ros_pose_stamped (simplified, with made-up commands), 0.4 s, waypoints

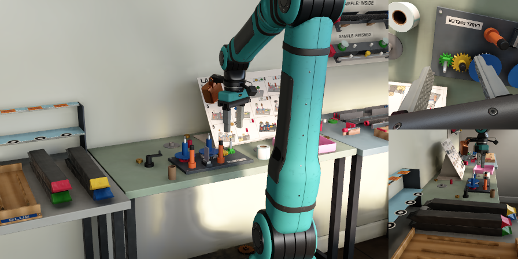R 496 31 111, 0 0 -100, -64 77 0, 56. Camera -1042 405 568, 95 -15 -28, -16 -99 -1
pose: {position: {x: 0.4959, y: 0.0306, z: 0.1110}, orientation: {x: -0.342, y: 0.940, z: 0.002, w: 0.001}}
gripper: {position: 0.0563}

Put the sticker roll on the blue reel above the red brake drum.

pose: {position: {x: 0.4837, y: -0.0687, z: 0.0798}, orientation: {x: -0.342, y: 0.940, z: -0.002, w: 0.000}}
